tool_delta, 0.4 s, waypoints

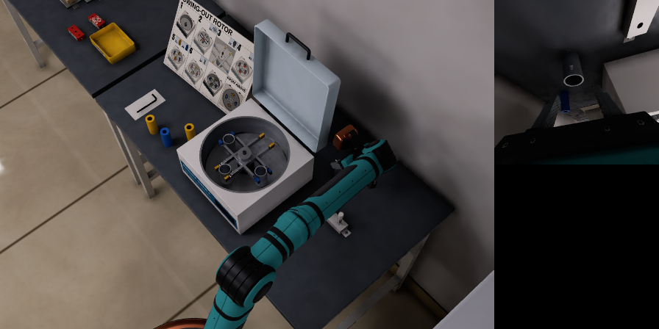R 230 1602 963, -35 81 47, -80 -1 -60, 64. Base. Camera 1709, -4 86 51, 100 5 0

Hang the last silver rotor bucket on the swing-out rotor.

R524498533501500500500 B500500500
